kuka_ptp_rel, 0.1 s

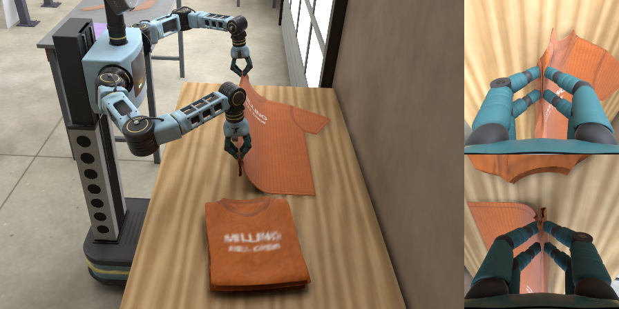R joints 81 62 -71 101 -97 95 37, 508 -306 166, 14 0 -99, -99 1 -14, 0, tips 18 -7 131, 19 9 131, -19 9 131, -19 -7 132. L joints 90 63 -82 101 -93 91 38, 509 302 166, 14 0 -99, 99 0 14, 1, tips 18 10 131, 19 -8 130, -19 -8 126, -19 9 126. Torso joints 652. Base. Camera 501 -1464 1018, -1 80 -60, 100 3 3

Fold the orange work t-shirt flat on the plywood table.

R: PTP_REL {A1 -0.16, A2 0.38, A3 0.00, A4 0.57, A5 0.05, A6 -0.13, A7 0.20}
L: PTP_REL {A1 -0.10, A2 0.32, A3 -0.01, A4 0.44, A5 -0.03, A6 -0.10, A7 0.13}
L: GRIP(0.0)
